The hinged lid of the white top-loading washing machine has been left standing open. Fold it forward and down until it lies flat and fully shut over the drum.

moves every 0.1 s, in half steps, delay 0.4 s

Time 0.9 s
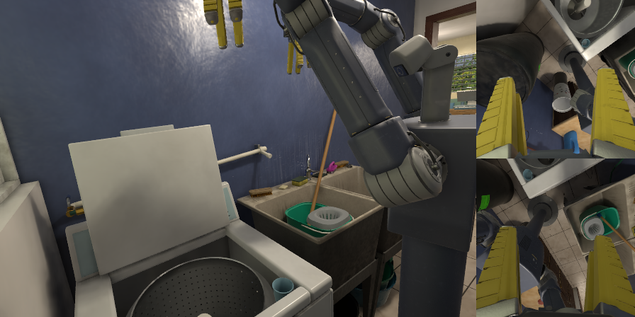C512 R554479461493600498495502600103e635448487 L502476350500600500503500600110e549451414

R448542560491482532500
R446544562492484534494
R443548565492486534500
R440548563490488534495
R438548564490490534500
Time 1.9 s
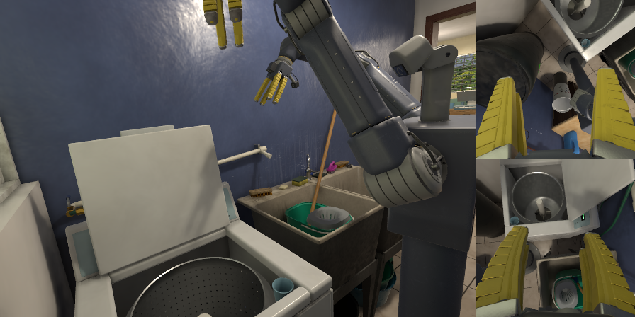C512 R526501491446580475462502592079e638471533 L502476350500600500503500600110e549451414

R424548554481500530500
R422548551479500530494
R418546543477500529500
R413546538477500529495
R407542527477498529500
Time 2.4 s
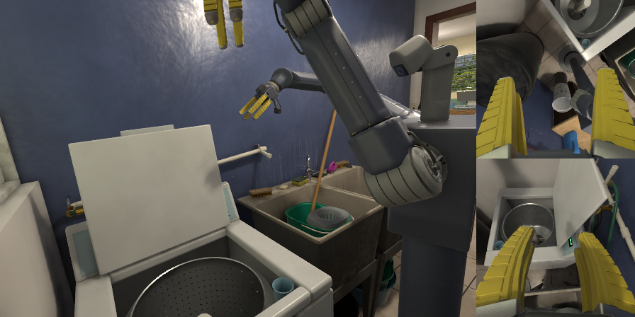C512 R508514507427558463457504590065e633495550 L502476350500600500503500600110e549451414

R405540517474498527500
R406536507476498525500
R410528494481498522500
R420520484485498519500
R433516479490498514500
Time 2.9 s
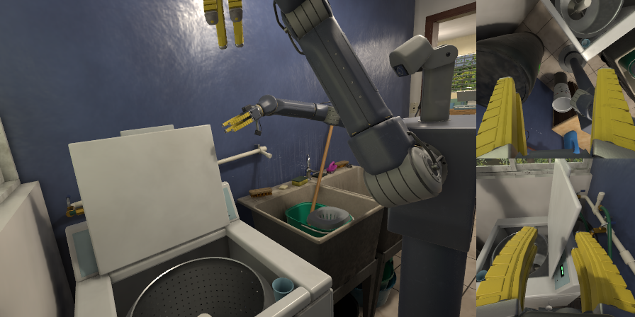C512 R485525516417530452454512588056e620524556 L502476350500600500503500600110e549451414

R447510479494500509500
R460504479495500507500
R475502486
R491502494
hold
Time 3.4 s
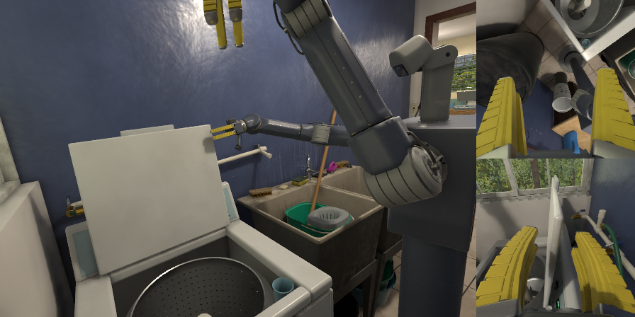C512 R465532514416510447449517584056e600547545 L502476350500600500503500600110e549451414

hold
R498502500500500500460
R500500500500500500460
R500500500500500500460
hold
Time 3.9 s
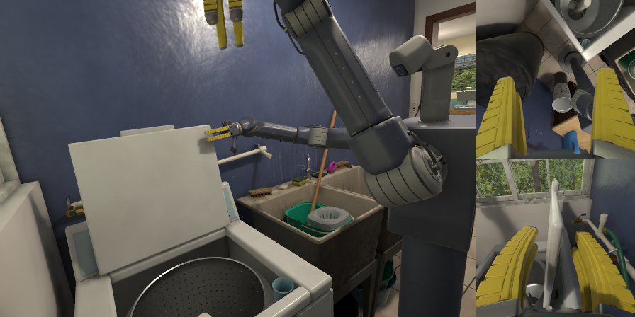C512 R461532511415507447449517584056e594549540 L502476350500600500503500600110e549451414

R500500500500500500460
R500500500500500500461
hold
hold
hold
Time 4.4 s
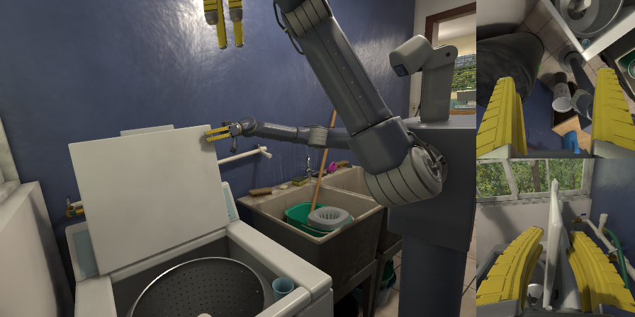C512 R461532511415507447449517584032e594549540 L502476350500600500503500600110e549451414

R497502507
R497502507
R504500497502500502500
R511498484505498505500
R527494459510494512500
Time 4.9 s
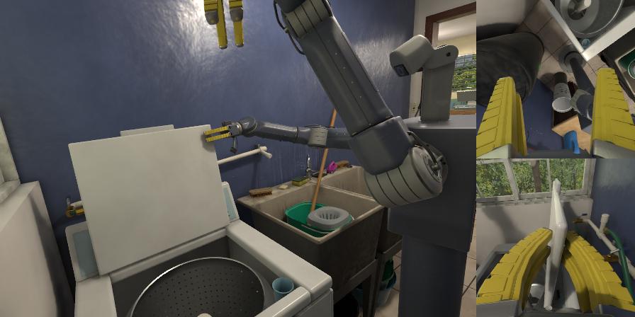C512 R461532510416507447448517584010e594549540 L502476350500600500503500600110e549451414

R541494436515490516500
R553496420520486519500
R559500410522482520500
R562506404524482522500
R562514404524482522500
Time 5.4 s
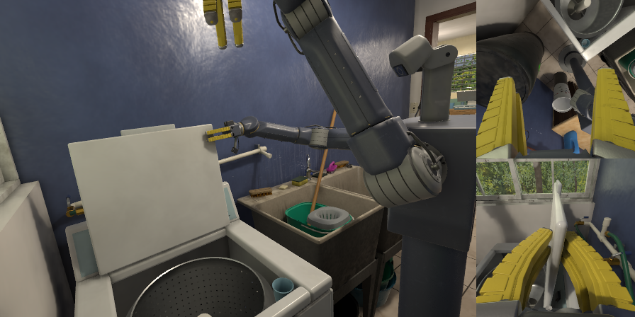C512 R464531505416505445446510584010e596550542 L502476350500600500503500600110e549451414

R560520406524482520500e511528506
R559526408524480520500e507528503
R557534411526480520500e505522503
R558540413526480518500e502516502
R556546415527482517500e500514500
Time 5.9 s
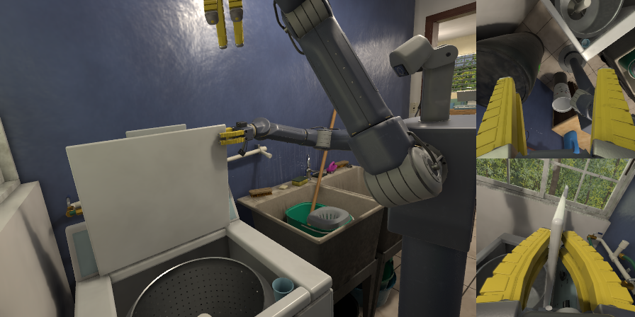C512 R480532482424502435436484575010e603554548 L502476350500600500503500600110e549451414

R554550417527482517510
R551556422529482515506
R549562424529480515509
R550564426529480515500
R549566430529482513503
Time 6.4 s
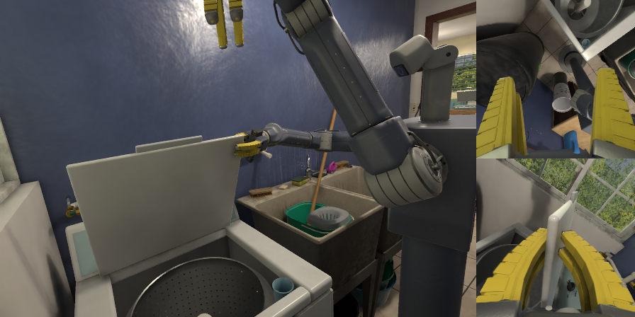C512 R495540459434506425431457558011e605556549 L502476350500600500503500600110e549451414

R545570433531484513500
R544574437531484513510
R542578442530484511500
R539580446532484510500e476464478
R538584451534486510500
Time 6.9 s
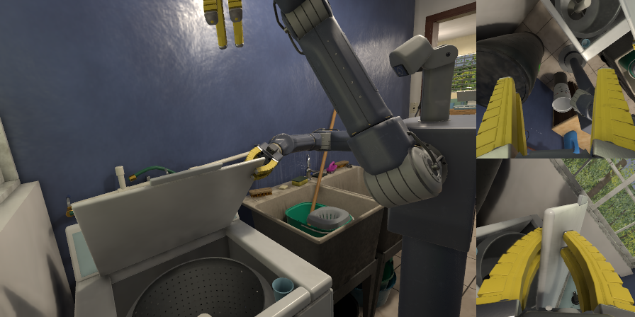C512 R508557439444519419431436533021e603555548 L502476350500600500503500600110e549451414

R534588453534486508506
R533592458534486508500
R530592462534486508500e468518467
R527594467534488508500e467514463
R521596470536488508503e465510462
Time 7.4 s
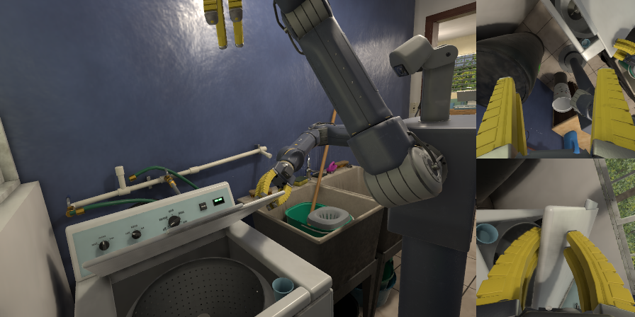C512 R518578424451536420436424505034e597545542 L502476350500600500503500600110e549451414

R518592476534490506500e466510459
R513582483529492505506e469504463
R510568488525492504500
R508554490523494504506
R505542495519496503500
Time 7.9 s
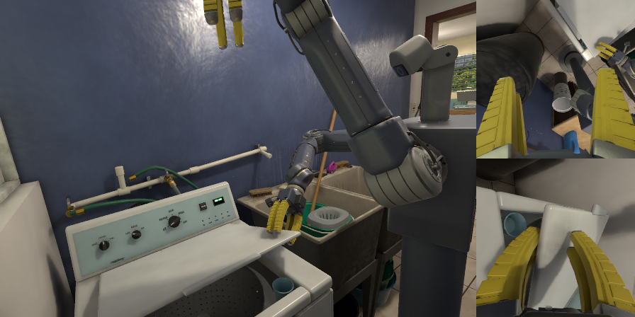C512 R525604415456555429443422475041e588552534 L502476350500600500503500600110e549451414

R504532497514496501506
R502522498513498502500e487486482
R502514498508498501500
R500504500
R500498500504498499500
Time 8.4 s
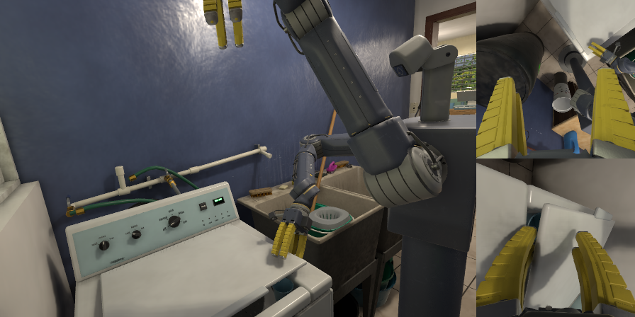C512 R527621412457565438448426458065e583557526 L502476350500600500503500600110e549451414

hold
hold
R505494503
R509496506
R512496508
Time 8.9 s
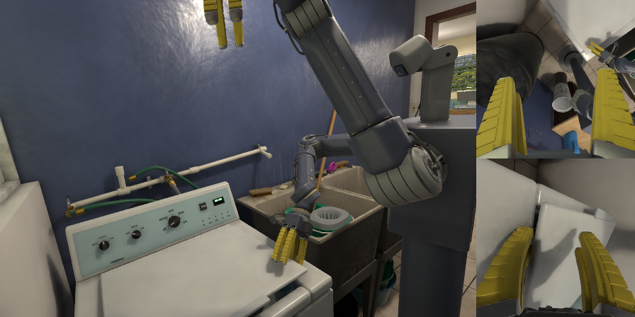C512 R527624412457568441448428454068e581556524 L502476350500600500503500600110e549451414

R514494508
R514496508
R514496508
R514496508
R514494510e506490509
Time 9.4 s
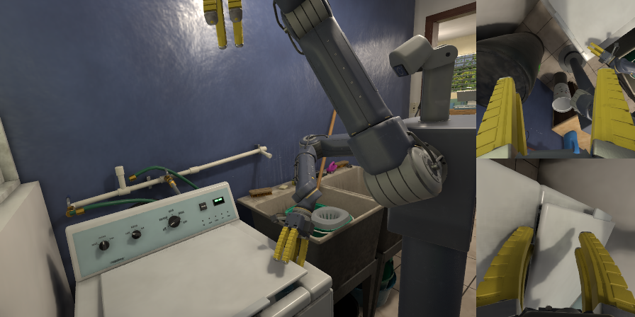C512 R529624413457568440449427454068e582557525 L502476350500600500503500600110e549451414

R521488515e511484516
R527476517500500500540e516476522
R528450519500500500540e516456523
R526426518500500500540e518434521
R525410516500500500540e520414521
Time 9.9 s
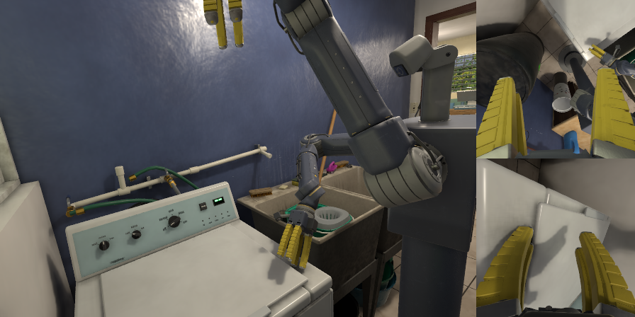C512 R533623416457568441449428454069e584556529 L502476350500600500503500600110e549451414

R525404516500500498534e523406516
R525398516e529402515
R525400516e533404514
R521416515e533416512
R516436511e528436507
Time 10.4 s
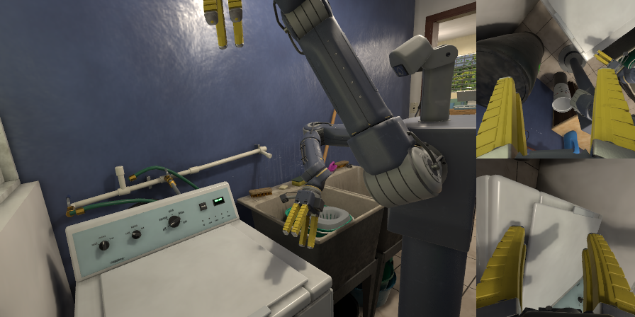C512 R540606420457568441449427454095e588543534 L502476350500600500503500600110e549451414

R509464506
hold
hold
hold
hold
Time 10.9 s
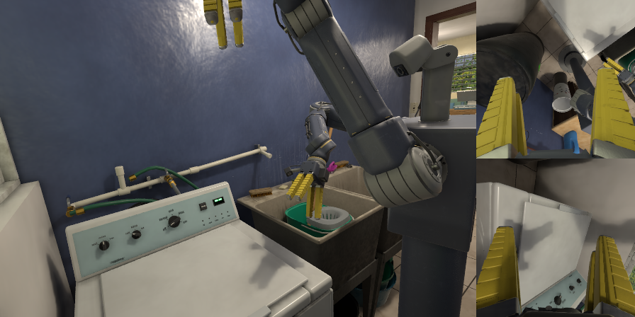C512 R545584424457568441448428454110e596521537 L502476350500600500503500600110e549451414

hold
hold
hold
hold
hold
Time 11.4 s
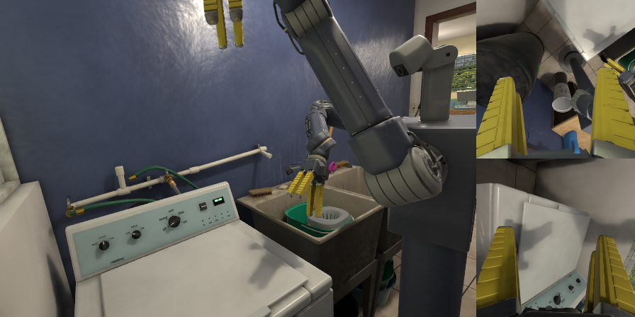C512 R545584424457568441448428454110e597519538 L502476350500600500503500600110e549451414

hold
hold
hold
hold
hold
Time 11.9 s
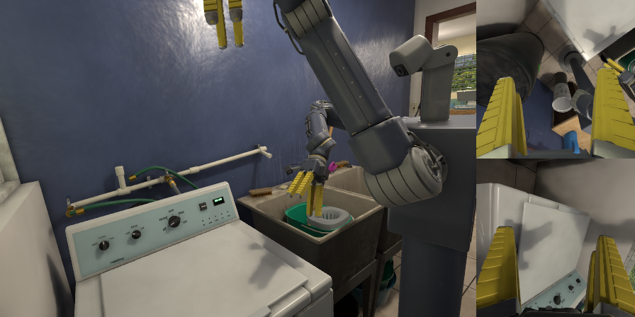C512 R545584424457568441448428454110e597519538 L502476350500600500503500600110e549451414

done
